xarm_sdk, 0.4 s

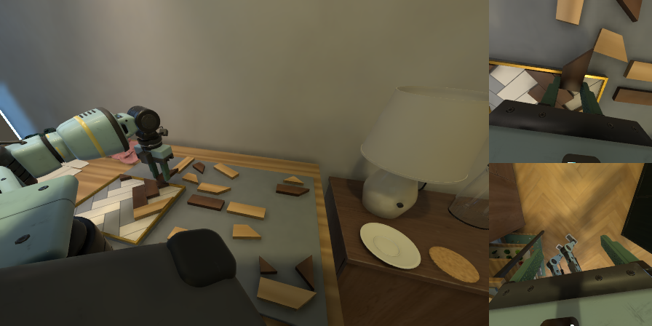R 286 -401 147, 1 -1 -100, -57 -82 0, 110. L 224 666 71, 0 0 -100, 58 -81 0, 38. Base. Head 55 32. Camera 174 74 448, 49 69 -53, 82 -57 0
right.set_servo_cartesian([286.3, -400.9, 147.0, 179.9, -0.7, -34.9])
right.set_gripper_position(850)
left.set_servo_cartesian([223.8, 666.0, 71.5, 180.0, -0.3, 35.6])
left.set_gripper_position(294)
base.move(0.0, 0.0, 0.0)
head.move(55.1, 32.0)

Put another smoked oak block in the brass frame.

right.set_servo_cartesian([286.4, -401.1, 147.8, 179.9, -0.8, -34.9])
left.set_servo_cartesian([126.4, 723.6, 72.1, 180.2, -0.4, 66.5])
left.set_gripper_position(0)
head.move(55.0, 32.0)
